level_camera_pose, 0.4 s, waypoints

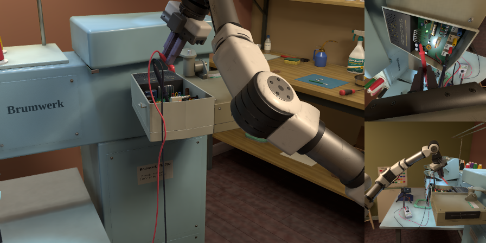R -34 238 1012, -45 88 17, 66 45 -60, 10. Camera 565, 0 37 93, 100 0 0
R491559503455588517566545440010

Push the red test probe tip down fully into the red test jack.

R493557496447584508547537420005
